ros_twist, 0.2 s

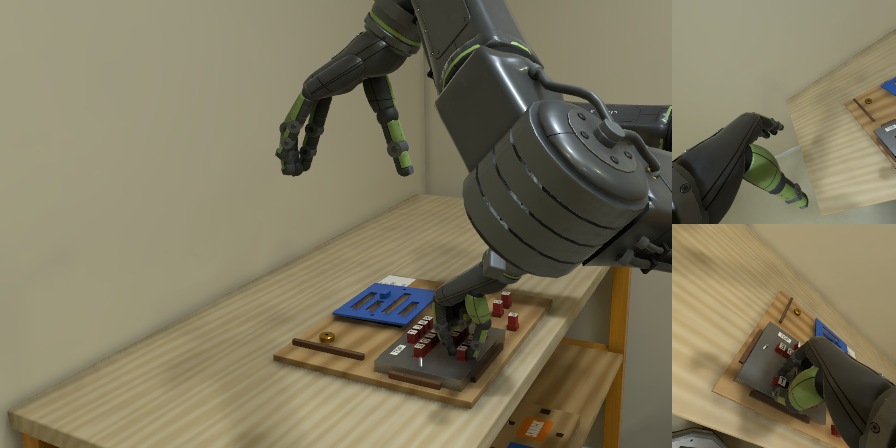R 390 5 48, -1 -1 -100, 99 -17 -1, 8, tips 15 29 124, 16 60 125, 7 45 63, -10 42 56, -22 42 51. L 443 254 369, 0 0 -100, -100 0 0, 96, tips 15 12 123, 21 -106 124, 4 -106 125, -13 -107 122, -28 -104 102. Base. Camera 147 936 515, 40 -87 -27, -91 -41 -5

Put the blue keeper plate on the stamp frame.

right_twist: {linear: {x: 0.000, y: 0.000, z: 0.000}, angular: {x: 0.00, y: 0.00, z: 0.00}}
right_gripper: {position: 0.009}
right_thumb: {thumb_x: 0.000, thumb_y: 0.006, thumb_z: 0.000}
right_index: {index_x: -0.004, index_y: 0.011, index_z: 0.000}
right_middle: {middle_x: 0.000, middle_y: -0.010, middle_z: 0.020}
right_ring: {ring_x: 0.001, ring_y: -0.003, ring_z: 0.020}
right_little: {little_x: -0.003, little_y: 0.003, little_z: 0.015}
left_twist: {linear: {x: 0.000, y: -0.002, z: 0.000}, angular: {x: 0.00, y: 0.00, z: 0.00}}
left_gripper: {position: 0.096}
left_thumb: {thumb_x: 0.000, thumb_y: 0.000, thumb_z: 0.000}
left_index: {index_x: 0.000, index_y: 0.000, index_z: 0.000}
left_middle: {middle_x: 0.000, middle_y: 0.000, middle_z: 0.000}
left_ring: {ring_x: 0.000, ring_y: 0.000, ring_z: 0.000}
left_little: {little_x: 0.000, little_y: 0.000, little_z: 0.000}
cmd_vel: {linear: {x: 0.000, y: 0.000}, angular: {z: 0.00}}
